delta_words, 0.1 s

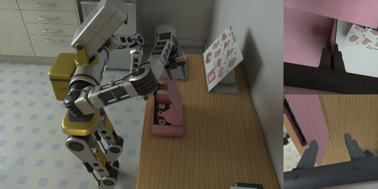R 167 812 1000, 31 95 -3, 95 -31 -8, 57. L 153 1000 1127, 99 9 -7, 8 0 100, 3. Base. Camera 1140, -1 68 73, 100 1 0

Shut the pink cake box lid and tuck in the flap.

R left 7 down 40 away 1 ccw 1 tipleft 3 L down 1 tipaway 0 close 2
